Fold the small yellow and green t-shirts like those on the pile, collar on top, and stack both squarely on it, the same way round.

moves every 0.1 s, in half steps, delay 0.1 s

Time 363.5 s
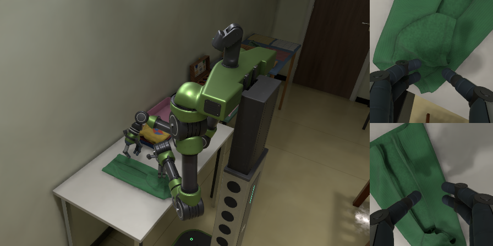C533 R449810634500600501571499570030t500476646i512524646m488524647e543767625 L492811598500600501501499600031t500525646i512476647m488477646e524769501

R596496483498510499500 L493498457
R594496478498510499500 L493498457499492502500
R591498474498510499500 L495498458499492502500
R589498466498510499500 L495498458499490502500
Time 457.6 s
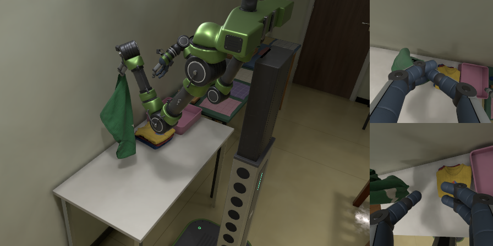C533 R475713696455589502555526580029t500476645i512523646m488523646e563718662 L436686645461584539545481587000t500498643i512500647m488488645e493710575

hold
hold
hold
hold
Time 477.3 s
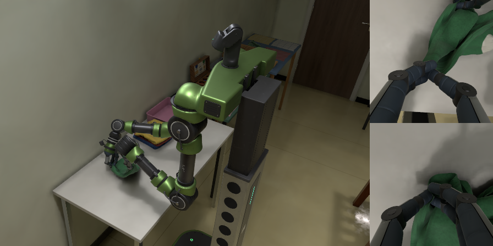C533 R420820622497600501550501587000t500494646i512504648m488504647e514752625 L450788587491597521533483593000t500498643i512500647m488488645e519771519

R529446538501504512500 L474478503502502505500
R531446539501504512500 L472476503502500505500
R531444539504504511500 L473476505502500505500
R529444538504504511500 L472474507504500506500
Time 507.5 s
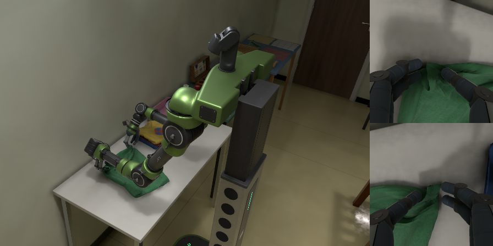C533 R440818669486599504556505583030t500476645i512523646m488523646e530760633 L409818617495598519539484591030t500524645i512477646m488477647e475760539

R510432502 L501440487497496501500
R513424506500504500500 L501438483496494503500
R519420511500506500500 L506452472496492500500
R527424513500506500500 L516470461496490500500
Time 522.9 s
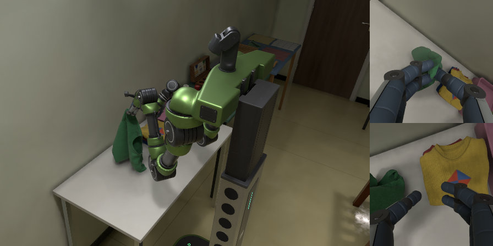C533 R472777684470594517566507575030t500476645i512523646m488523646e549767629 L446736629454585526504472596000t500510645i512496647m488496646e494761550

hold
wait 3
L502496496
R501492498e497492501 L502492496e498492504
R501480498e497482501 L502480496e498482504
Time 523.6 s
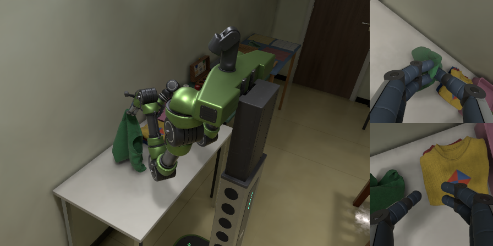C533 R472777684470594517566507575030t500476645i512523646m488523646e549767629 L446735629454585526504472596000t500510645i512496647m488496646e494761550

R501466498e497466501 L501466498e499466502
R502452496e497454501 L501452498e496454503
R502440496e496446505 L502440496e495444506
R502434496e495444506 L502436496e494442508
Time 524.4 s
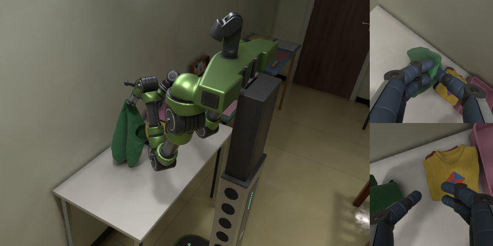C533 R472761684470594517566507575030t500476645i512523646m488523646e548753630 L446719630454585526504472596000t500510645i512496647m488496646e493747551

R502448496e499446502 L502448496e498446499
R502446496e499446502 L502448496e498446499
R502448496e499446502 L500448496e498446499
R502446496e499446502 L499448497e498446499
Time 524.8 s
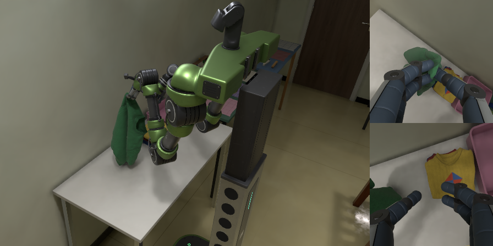C533 R472752684470594517566507575030t500476645i512523646m488523646e548745630 L446710630454585526504472596000t500510645i512496647m488496646e493738552

R502446496e497446501 L499446497e497446501
R501446498e496446503 L502446496e499446502
R501446498e496446503 L502444496e499446502
R501446498e497446501 L502446496e500446500
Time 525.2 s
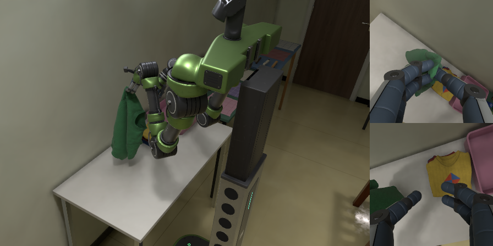C533 R472743684470594517566507575030t500476645i512523646m488523646e548736630 L446702630454585526504472596000t500510645i512496647m488496646e493730552

R502450496e500446500 L502450496e500448496
R502458496e502448496 L502460496e502452490
R502472496e501462498 L502472496e502466492
hold
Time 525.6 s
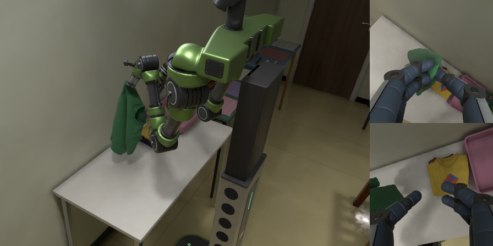C533 R472735684470594517566507575030t500476645i512523646m488523646e549727629 L446694630454585526504472596000t500510645i512496647m488496646e493721551

hold
hold
hold
hold
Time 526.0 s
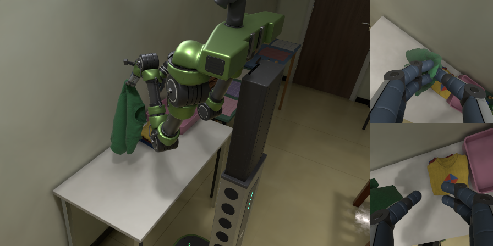C533 R472735684470594517566507575030t500476645i512523646m488523646e549724629 L446693630454585526504472596000t500510645i512496647m488496646e494719550

hold
hold
hold
hold
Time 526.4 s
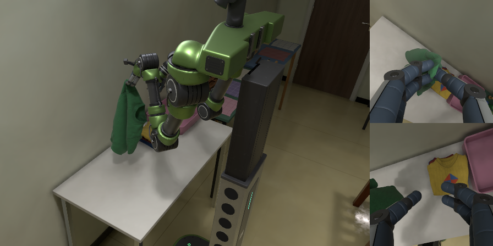C533 R472735684470594517566507575030t500476645i512523646m488523646e549724629 L446693630454585526504472596000t500510645i512496647m488496646e494719550

hold
hold
hold
hold
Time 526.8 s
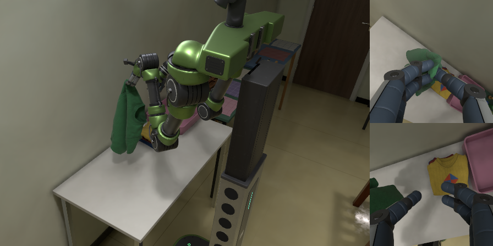C533 R472735684470594517566507575030t500476645i512523646m488523646e549724629 L446693630454585526504472596000t500510645i512496647m488496646e494719550

hold
hold
hold
R506502492501500503500t500497500i500503500m500503500
R516506485502500505500t500492500i500507500m500507500
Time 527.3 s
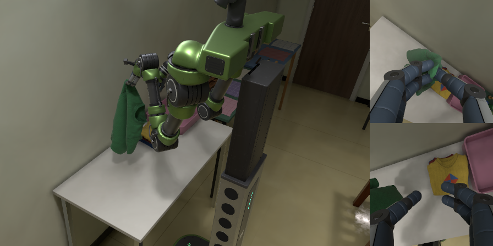C533 R472734684470594517566507575030t500476645i512523646m488523646e549724629 L446693630454585526504472596000t500510645i512496647m488496646e494719550

R527512475504498511500t500493500
R535518468504498515500
R544524459507498519500
R549528452508498521500
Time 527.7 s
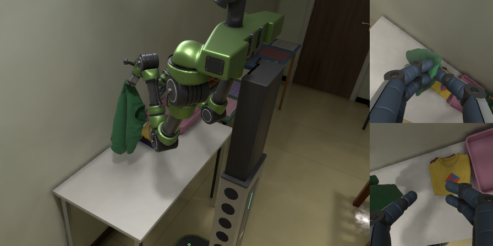C533 R476737680464591519565510576044t500469645i512530647m488530646e554726624 L446693630454585526504472596000t500510645i512496647m488496646e494719550

R550532446509496524500
R548534445508496526500
R545534441508496526500
R543534441508496526500
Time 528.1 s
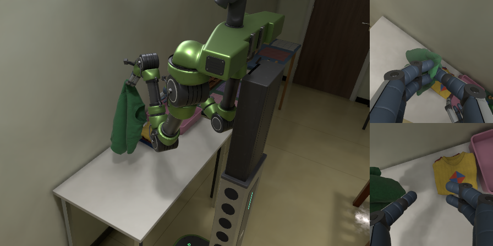C533 R484742672452585522561515578044t500469645i512530647m488530646e566729609 L446693630454585526504472596000t500510645i512496647m488496646e494719550

R539536439508494526500
R538536438510494527500
R534538436510494527500
R530538435511494525500
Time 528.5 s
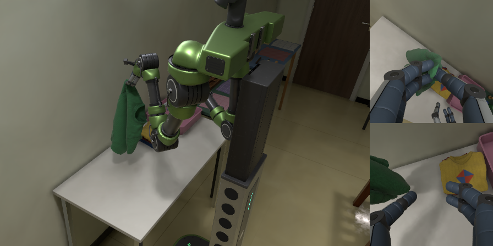C533 R490748662439575524556520580044t500469645i512530647m488530646e576727592 L446693630454585526504472596000t500510645i512496647m488496646e494719550

R523530447508494521500
R513518467
hold
R503502495502500501500
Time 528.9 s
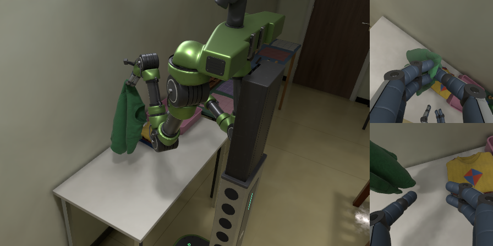C533 R493753655430567525551523583044t500469645i512530647m488530646e582723580 L446693629454585526504472596000t500510645i512496647m488496646e494719550

hold
hold
hold
hold
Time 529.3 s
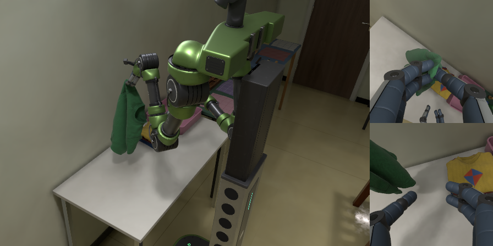C533 R493753655430567526551522583044t500469645i512530647m488530646e583723579 L446693630454585526504472596000t500510645i512496647m488496646e493719550

hold
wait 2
R496502498 L498498499
R492508498 L495498502
R484516497502500501500 L489498504
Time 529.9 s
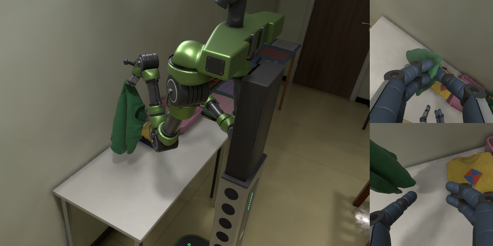C533 R493753654430567526551522583044t500469645i512530647m488530646e583723579 L446693630454585526504472596000t500510645i512496647m488496646e493719550

R477524493 L486498507
R470532493504502502500 L481500509
R467534491 L478500510
R463536489503502504500 L477498511
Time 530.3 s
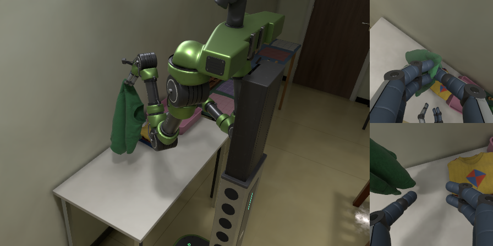C533 R489757654430566526552521583044t500469645i512530647m488530646e584724581 L444693631454585526504472596000t500510645i512496647m488496646e492718551

R462536487503502504500 L477498511
R460536486503502504500 L478498510
R461536484503500504500 L480498510
R459534483505500504500 L481498509
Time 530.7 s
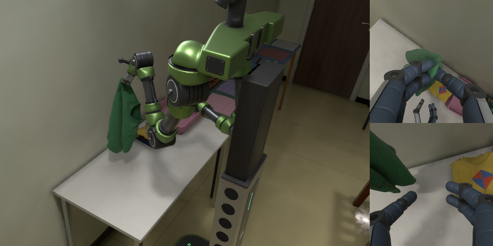C533 R483763653429565528552521583044t500469645i512530647m488530646e586724584 L439693633454585526504472596000t500510645i512496647m488496646e490717553

R460532481 L482498509503500499500
R461532480505500504500 L482498509
R460530477505498504500 L483498508
R460530477505498504500 L483498508
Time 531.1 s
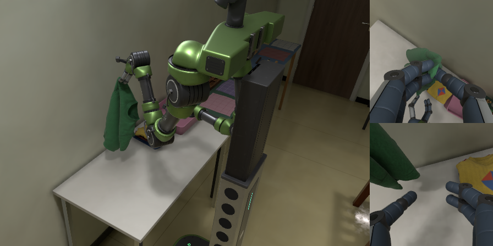C533 R476769650428563530552520583044t500469645i512530647m488530646e587725588 L436693635455585527504472596000t500510645i512496647m488496646e488716554

R459528474505498504500 L486498507
R460526472504498506500 L486498507
R459524470504498506500 L486498507
R459524470504498506500 L487498505
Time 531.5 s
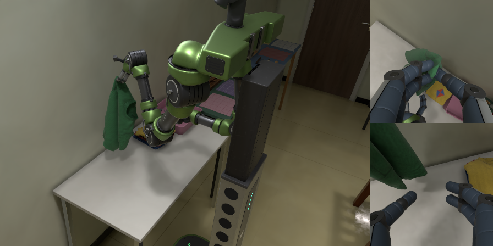C533 R469774646426560531551519584044t500469645i512530647m488530646e586726593 L433693637455585527503472596000t500510645i512496647m488496646e487715555

R462524469504496506500 L489498506
R462522469504496506500 L489498504
R462520467504496506500 L489498504
R464518468504496506500 L492498503
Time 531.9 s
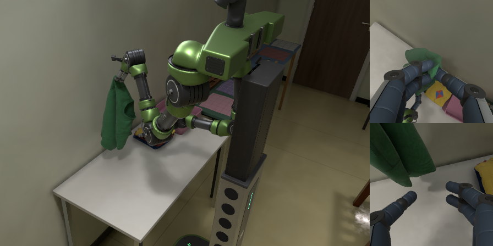C533 R462779641423557531549519585044t500469645i512530647m488530646e585727597 L431693638455585527504472596000t500510645i512496647m488496646e485714556

R468514470504496506500 L493498501
R473510477 L496498500
R482508481503498504500
R490504489501498503500
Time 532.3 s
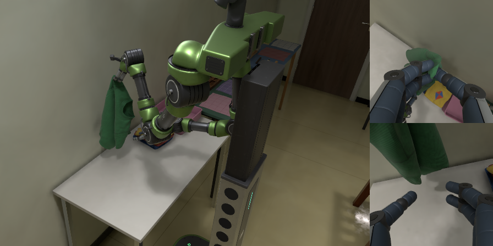C533 R456781637421553530546519587044t500469645i512530647m488530646e582727600 L429693639455585527504472596000t500510645i512496647m488496646e485713556

hold
hold
hold
L501498498
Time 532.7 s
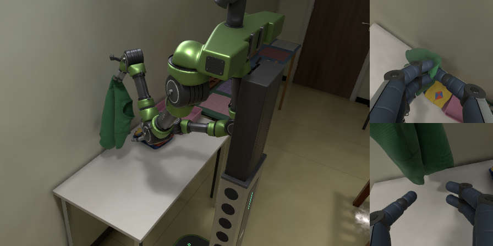C533 R454782635420552530545519587044t500469645i512530647m488530646e581728601 L429693639455585527504472596000t500510645i512496647m488496646e485713556

hold
hold
R498502495t500498500i500502500m500502500
R495506491t500496500i500504500m500504500
R493510488502502501500
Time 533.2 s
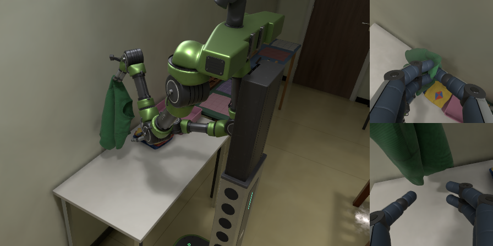C533 R454782635420552530545519587046t500468645i512531647m488531646e581728601 L429693639455585527504472596000t500510645i512496647m488496646e485713556

R488514483503502499500t500498500
R483520483
R478524481
R475526482503502499500
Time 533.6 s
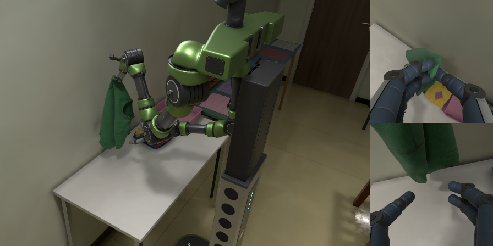C533 R452785633421552531546518587051t500465645i512534646m488534646e580728602 L429693639455585527504472596000t500510645i512496647m488496646e485713557

R473526483
R473526487503502499500
R472524489
R470522493503500499500
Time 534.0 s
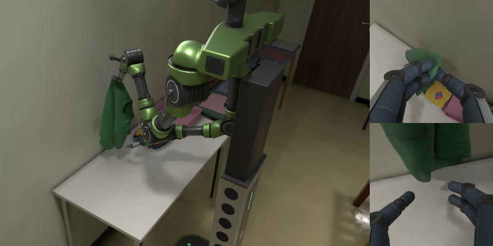C533 R447790631421552533547517586051t500465645i512534646m488534646e576728605 L429693639455585527504472596000t500510645i512496647m488496646e485713557

R468522494503500499500
R465522499504502497500
R466520502
R470516504503500499500
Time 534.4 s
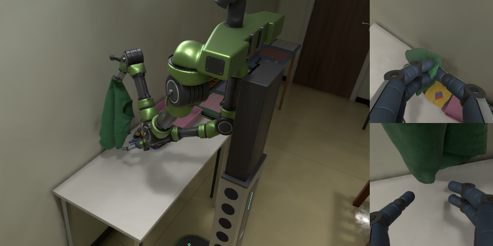C533 R441794630422552534548515586051t500465645i512534646m488534646e569729607 L429693639455585527504472596000t500510645i512496647m488496646e485713556

R471512504503500499500
R478510505
R483506503
hold
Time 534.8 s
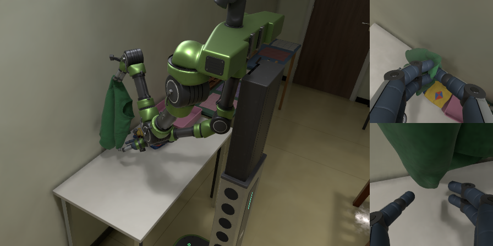C533 R436796631422553535548514586051t500465645i512534646m488534646e563729608 L429693639455585527504472596000t500510645i512496647m488496646e485713556

R497500501
hold
hold
hold
R498500499504500502500
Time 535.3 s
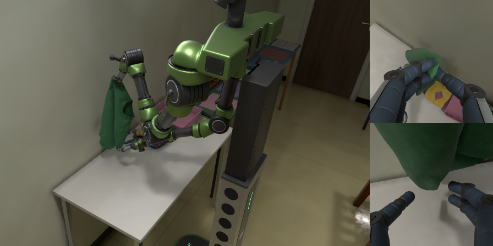C533 R436797632422553535548514586051t500465645i512534646m488534646e561729609 L429693639455585527504472596000t500510645i512496647m488496646e485713556

R493500501505500504500
R487500505507500508500
R483502508508500511500
R480500510510500511500
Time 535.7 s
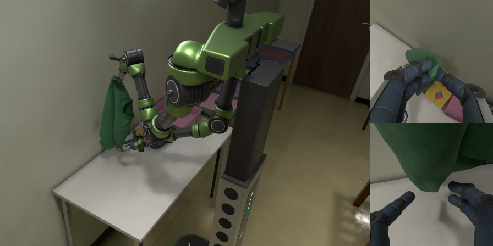C533 R434797632421550536548513587051t500465645i512534646m488534646e560729609 L429693639455585527504472596000t500510645i512496647m488496646e485713556

R479500512510502511500
R482500509508502511500
R486500507507502508500
hold
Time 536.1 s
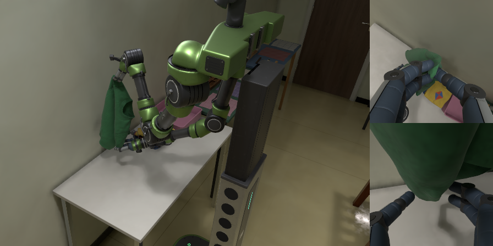C533 R431797634419543539548511587051t500465645i512534646m488534646e555728610 L429693639455585527504472596000t500510645i512496647m488496646e485713556

hold
hold
hold
hold
R501496498t500505500i500495500m500495500
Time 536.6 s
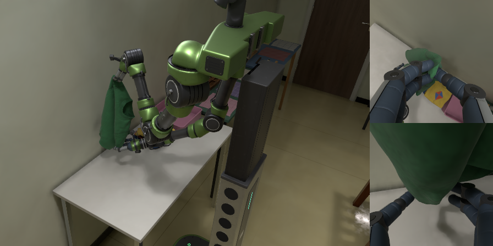C533 R430797635418541540548510587051t500465645i512534646m488534646e554728610 L429693639455585527504472596000t500510645i512496647m488496646e485713556

R501494498
R503490499t500505500i500495500
R503486499499498502500t500505500i500495500m500495500
R504486497t500505500i500495500m500495500
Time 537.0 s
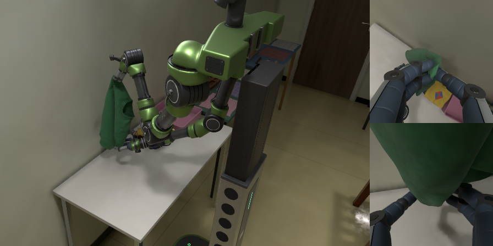C533 R430796635418541540548510587042t500470645i512529647m488529646e554728610 L429693639455585527504472596000t500510645i512496647m488496646e485713556

R504488497t500505500i500495500m500495500
Rt500505500i500495500m500495500
Rt500505500i500495500m500495500
R501498498t500505500i500495500m500495500
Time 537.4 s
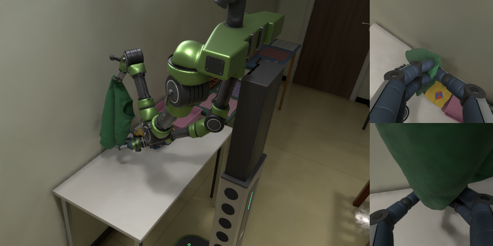C533 R430795635417540539547511588029t500476645i512523646m488523646e556728610 L429693639455585527504472596000t500510645i512496647m488496646e485713556

Rt500505500i500495500m500496500
Rt500505500i500495500m500496500
Rt500505500i500495500m500496500
Rt500505500i500495500m500496500
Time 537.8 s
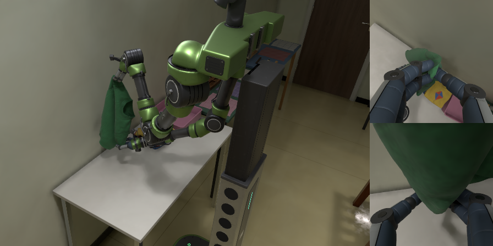C533 R430795635417540539547511588018t500483645i512517647m488518646e556728610 L429693639455585527504472596000t500510645i512496647m488496646e485713556

Rt500505500i500495500m500495500
Rt500505500i500495500m500495500
Rt500505500i500495500m500495500
Rt500505500i500495500m500495500
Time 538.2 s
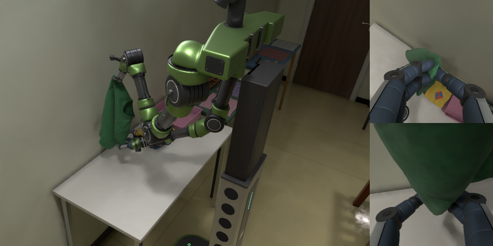C533 R430795635417540539547511588006t500489645i512511647m488513646e556728610 L429693639455585527504472596000t500510645i512496647m488496646e485713556

Rt500505500i500495500m500495500
Rt500505500i500495500m500495500
Rt500505500i500495500m500495500
Rt500506500i500494500m500494500
